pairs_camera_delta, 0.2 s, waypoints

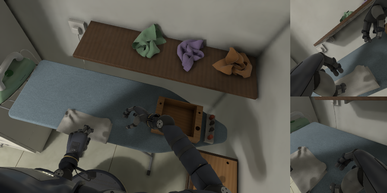R -86 116 912, -70 50 52, -19 -82 53, 40, tips 15 19 124, 24 74 126, 6 74 125, -10 40 66, -22 39 59. L -253 176 884, 7 -10 99, -17 98 11, 25, tips 14 -27 124, 24 -67 125, 6 -67 125, -10 -40 66, -21 -39 60. Base. Camera 1833, 7 -47 -88

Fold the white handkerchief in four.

R: position x=+6 y=+4 z=-2 rotation rx=+1.6 ry=-2.0 rz=+2.9 grip=+1 thumb thumb_x=+0 thumb_y=+0 thumb_z=+0 index index_x=+0 index_y=+0 index_z=+0 middle middle_x=+0 middle_y=+0 middle_z=+0 ring ring_x=+0 ring_y=+0 ring_z=+0 little little_x=+0 little_y=+0 little_z=+0 | L: position x=+21 y=+22 z=+5 rotation rx=+7.8 ry=-2.0 rz=-2.9 grip=+1 thumb thumb_x=+0 thumb_y=+0 thumb_z=+0 middle middle_x=+0 middle_y=-1 middle_z=-1 ring ring_x=+0 ring_y=+0 ring_z=-1 little little_x=+0 little_y=+0 little_z=+0 | base forward=+0 left=+0 turn_left=+0.0
